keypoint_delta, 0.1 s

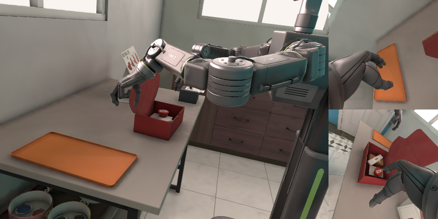R 133 301 1170, 0 100 0, -72 -1 -69, 81, tips 13 -10 103, 20 89 104, 6 89 105, -8 33 56, -18 33 50. L -94 278 799, -1 100 0, 99 1 10, 48, tips 12 -9 105, 20 -69 106, 5 -69 106, -8 -34 55, -18 -33 49. Base. Camera 1261, 4 34 94, 99 -12 0

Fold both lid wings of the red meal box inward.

R501496501477501494505497506t500512501i500488501m500488500r500500500l500500500 L509498506486502491494497508t500499500i500501500m500502500r500500499l500500499 B500500500
